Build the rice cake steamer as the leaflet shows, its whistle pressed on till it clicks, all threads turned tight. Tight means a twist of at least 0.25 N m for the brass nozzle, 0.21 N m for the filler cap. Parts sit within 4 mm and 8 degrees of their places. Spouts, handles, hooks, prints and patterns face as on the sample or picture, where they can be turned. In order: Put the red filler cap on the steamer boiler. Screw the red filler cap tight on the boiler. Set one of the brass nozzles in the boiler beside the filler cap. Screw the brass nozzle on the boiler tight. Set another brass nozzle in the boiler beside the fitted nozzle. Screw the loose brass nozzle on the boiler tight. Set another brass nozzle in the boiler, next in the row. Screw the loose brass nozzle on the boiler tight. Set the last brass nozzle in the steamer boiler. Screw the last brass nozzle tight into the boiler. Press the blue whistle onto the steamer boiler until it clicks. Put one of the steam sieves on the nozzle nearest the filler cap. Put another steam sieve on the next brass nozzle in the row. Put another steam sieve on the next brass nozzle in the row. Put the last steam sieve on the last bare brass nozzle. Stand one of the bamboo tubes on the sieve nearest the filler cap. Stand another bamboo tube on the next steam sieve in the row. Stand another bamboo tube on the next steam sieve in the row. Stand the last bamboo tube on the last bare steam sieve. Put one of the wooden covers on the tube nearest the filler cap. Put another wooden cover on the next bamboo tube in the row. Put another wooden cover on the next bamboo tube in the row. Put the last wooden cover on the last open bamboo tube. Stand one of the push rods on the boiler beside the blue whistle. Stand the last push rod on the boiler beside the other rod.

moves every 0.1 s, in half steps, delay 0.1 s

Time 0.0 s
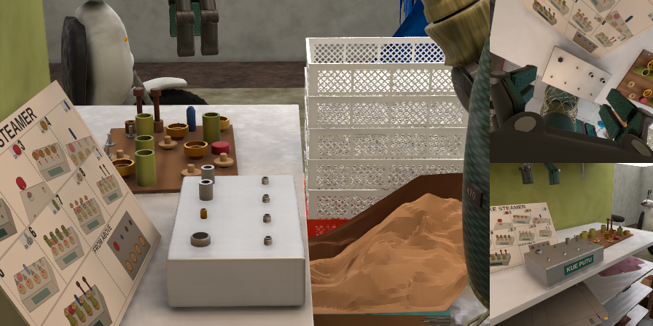C521 R482561517500600500485500599112e544490619

hold
R501500504
R500500510
R500498529502500500500
R501498555502498500500
R502498583e515506575
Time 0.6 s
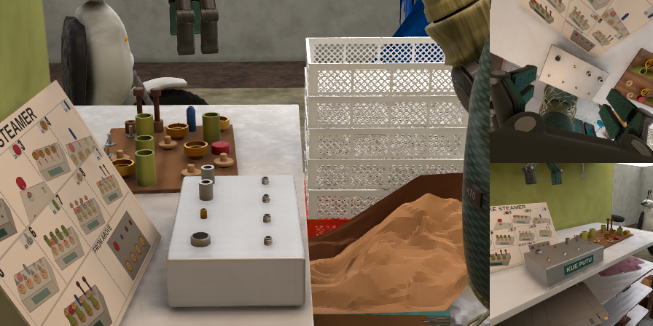C521 R482561523500600500485500599112e546489624

R503500606500496500500e519512594
R501500616500496500500e524516601
R502498614500494500500e526518599
R504500613502492498500e527522596
R501504616502492500500e527528596
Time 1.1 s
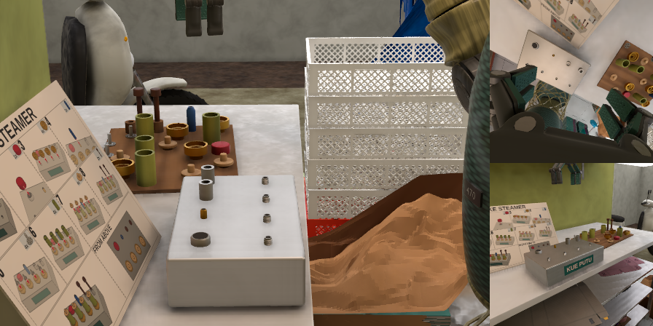C521 R482562556500600500479500598112e552494650

R501510618502492500500e527536597
R503516616502490500500e527540595
R502526614502490500500e527546593
R500536614502490500500e526552591
R501546616502490500500e526558591
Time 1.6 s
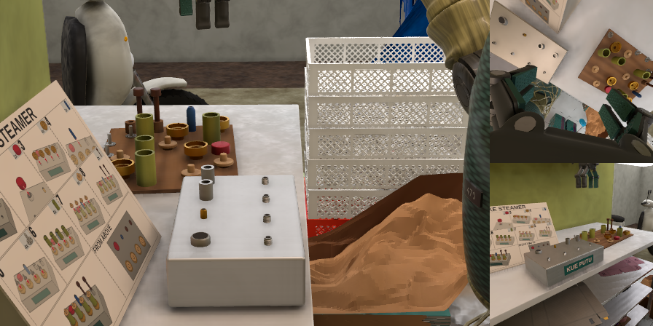C521 R483567585500600500471500596112e560506677

R503556616502492500500e527566593
R503562616502492500500e528572588
R501566616502494500500e530578588
R500564614502496500500e531580582
R501558608502496500500e531582573
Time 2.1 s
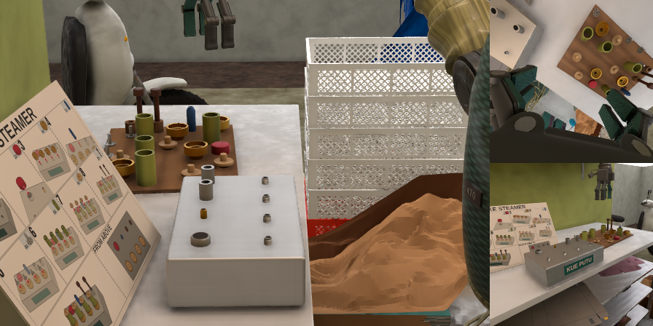C521 R483584616500600499465500594112e568527701

R503552587e523582563
R500544561e506580552
R499532535502500500500e497564535
R501522514e494542520
R502512502e491524508
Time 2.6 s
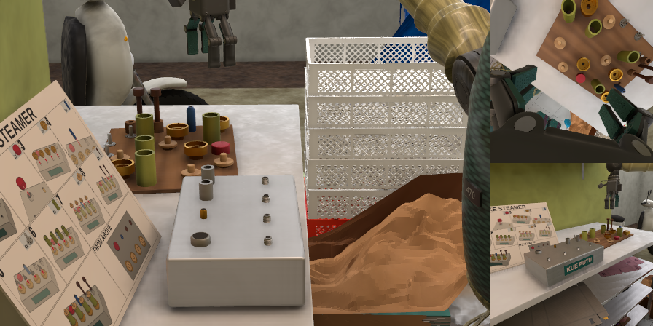C521 R483595631500600500464500593112e570546714

R500504498e491518506
Re493514504
R500500500
hold
hold
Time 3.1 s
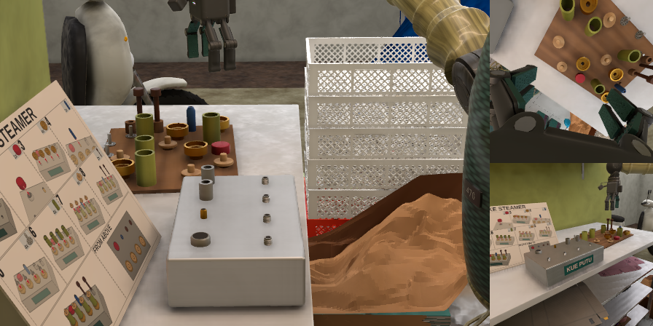C521 R483596631500600500464500593112e569549715

hold
hold
R500500502
R504502507500500500460e498524511
R506514519500504500460e500552522
R507530535500506500460e506570529
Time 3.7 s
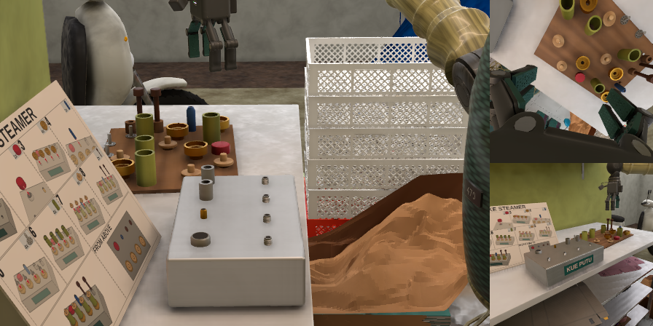C521 R484597633500600500465500594099e569554717

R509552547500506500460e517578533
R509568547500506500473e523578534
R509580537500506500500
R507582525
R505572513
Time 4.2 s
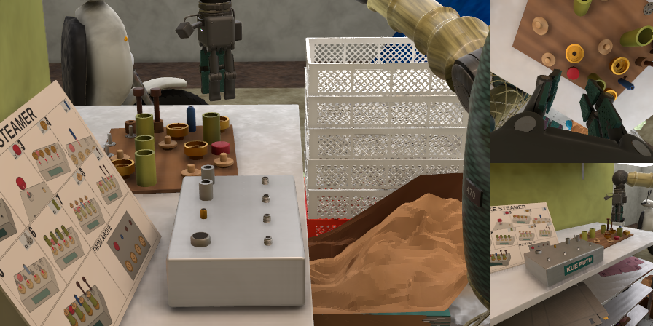C521 R486616644500600499469501595046e574573725

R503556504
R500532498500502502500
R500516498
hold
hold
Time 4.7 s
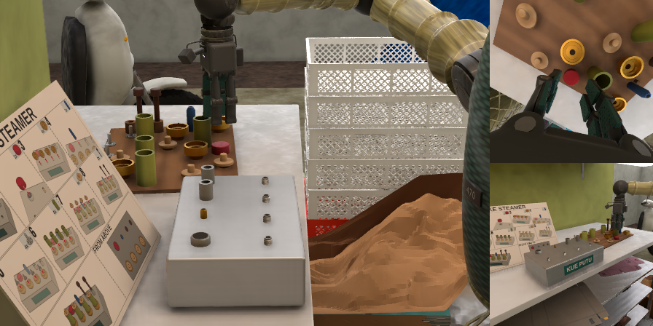C521 R486624645500600500470500595046e574578726

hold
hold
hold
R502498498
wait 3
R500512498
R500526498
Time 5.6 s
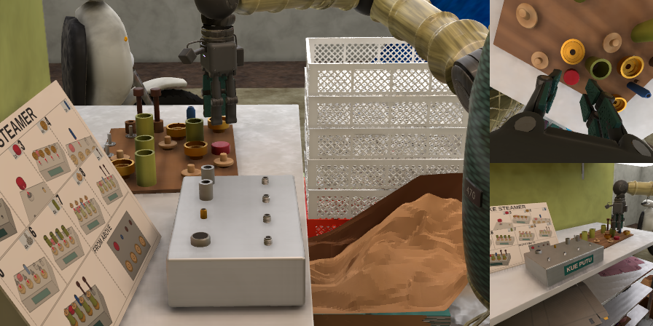C521 R486625644500600500470500595046e574578726

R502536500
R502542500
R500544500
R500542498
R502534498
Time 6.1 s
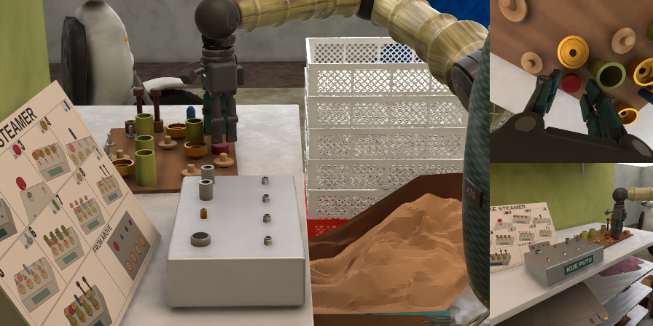C521 R486636644500600500470500595046e574581726

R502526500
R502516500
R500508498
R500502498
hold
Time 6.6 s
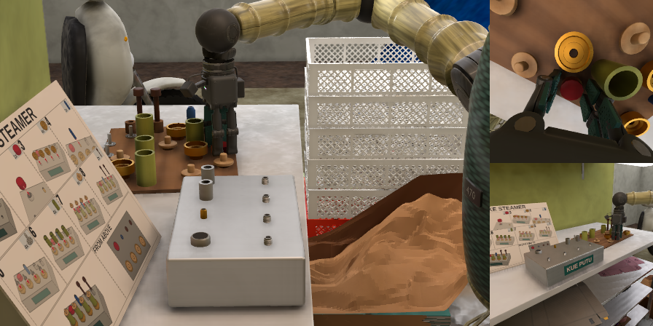C521 R486641644500600500470500595046e574582726

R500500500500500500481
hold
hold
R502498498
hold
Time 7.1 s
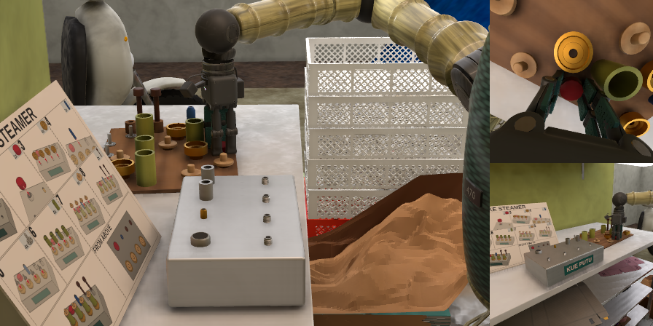C521 R486641645500600500470500595037e574582726

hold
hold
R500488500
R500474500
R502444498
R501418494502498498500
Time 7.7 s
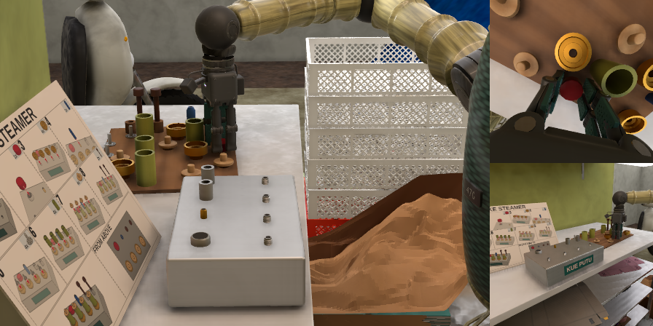C521 R486637645500600500470500595036e575581726

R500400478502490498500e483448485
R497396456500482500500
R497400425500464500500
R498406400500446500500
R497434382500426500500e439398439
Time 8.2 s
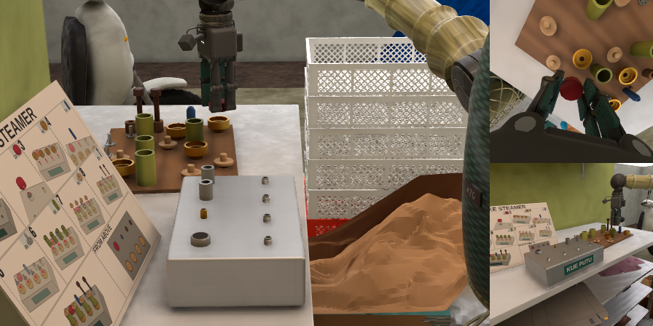C521 R486610633500600500451500587036e567559718

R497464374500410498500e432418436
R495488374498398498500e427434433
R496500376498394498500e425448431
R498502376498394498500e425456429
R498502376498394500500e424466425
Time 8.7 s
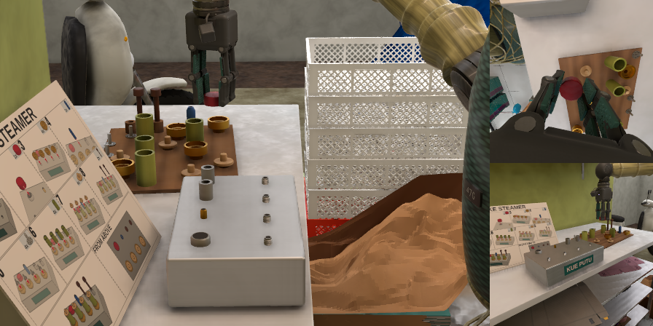C521 R485603600501600501402500518036e547540698

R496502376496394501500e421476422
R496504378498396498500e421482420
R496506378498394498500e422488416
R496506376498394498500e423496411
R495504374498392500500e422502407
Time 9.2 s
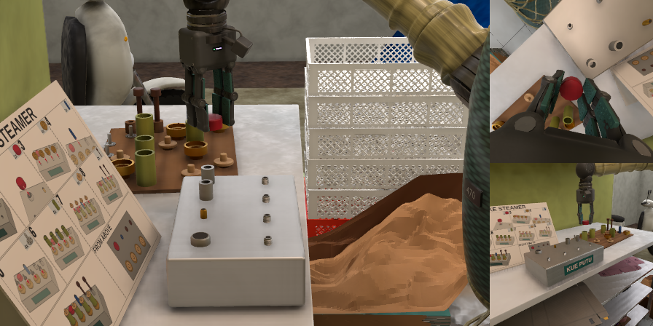C521 R484604563501600501438501421036e525534675

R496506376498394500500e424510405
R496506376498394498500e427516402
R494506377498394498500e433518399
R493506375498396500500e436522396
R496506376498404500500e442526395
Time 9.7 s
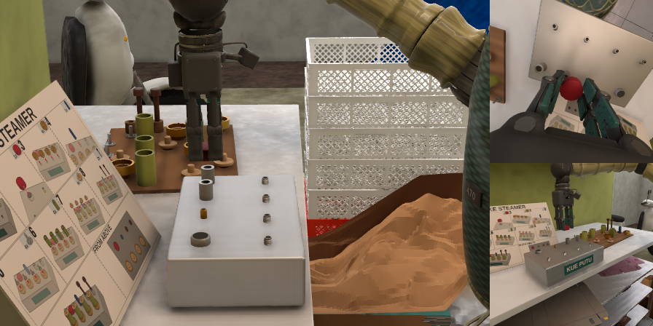C521 R483605533501600501522501402036e506538647

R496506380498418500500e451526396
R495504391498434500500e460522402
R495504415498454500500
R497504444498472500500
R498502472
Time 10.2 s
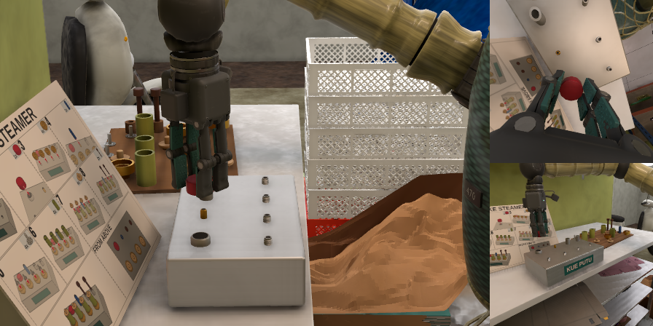C521 R482606505501600501574500433036e497542623

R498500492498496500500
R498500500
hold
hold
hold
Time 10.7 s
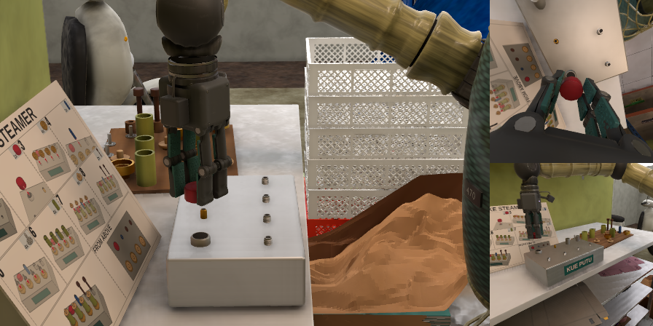C521 R482606503500600500577500436036e497542622

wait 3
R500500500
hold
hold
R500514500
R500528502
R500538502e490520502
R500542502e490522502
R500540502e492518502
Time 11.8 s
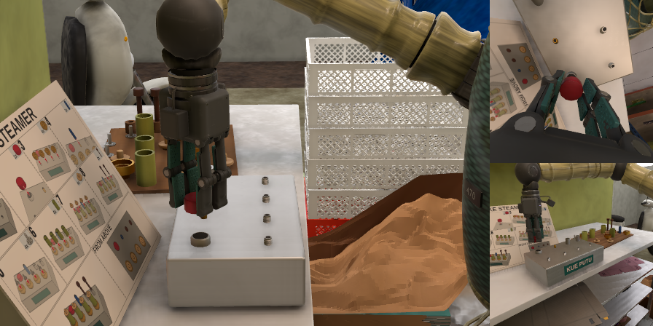C521 R482612504500600500577500436036e495546623

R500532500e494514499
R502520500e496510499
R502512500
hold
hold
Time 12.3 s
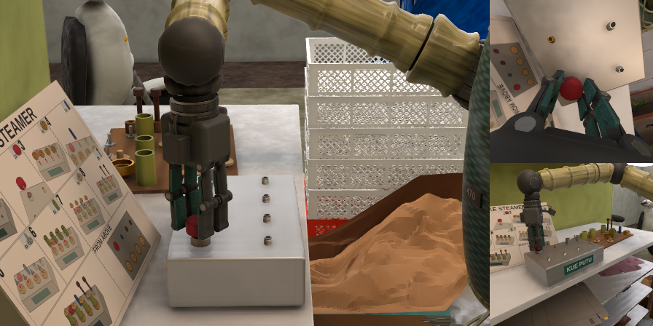C521 R482619504500600500577500436036e494548623

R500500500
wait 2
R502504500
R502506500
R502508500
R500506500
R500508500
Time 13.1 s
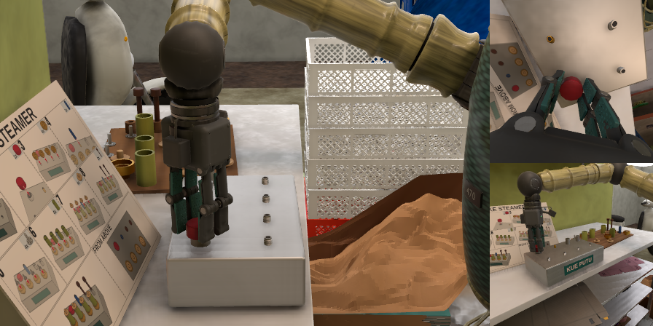C521 R482620504500600500577500436036e494548623

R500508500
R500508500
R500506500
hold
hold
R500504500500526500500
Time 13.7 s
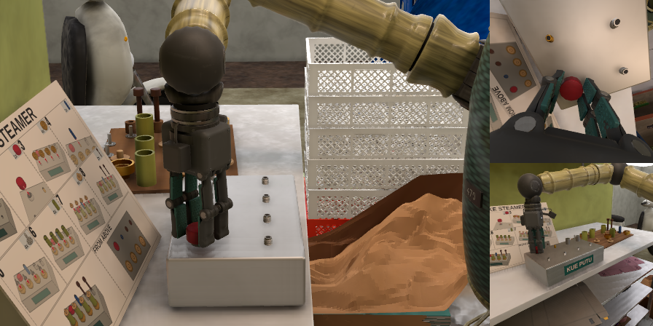C521 R482621504500600500577500436036e494549623

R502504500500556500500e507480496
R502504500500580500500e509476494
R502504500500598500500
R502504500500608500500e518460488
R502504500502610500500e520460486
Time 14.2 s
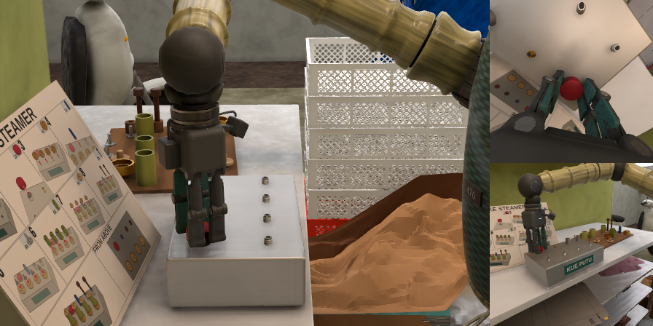C521 R482621504500600500522500402036e497541621

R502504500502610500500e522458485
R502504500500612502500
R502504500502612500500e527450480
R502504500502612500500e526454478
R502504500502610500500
